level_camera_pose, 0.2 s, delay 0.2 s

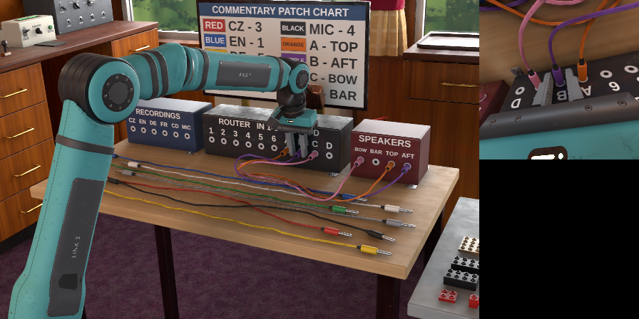R 126 591 1549, 11 97 20, -88 0 48, 24. Camera 648, -2 36 93, 100 5 0
R531648637511597520412500548024

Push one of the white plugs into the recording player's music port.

R524640631509597521409500541024
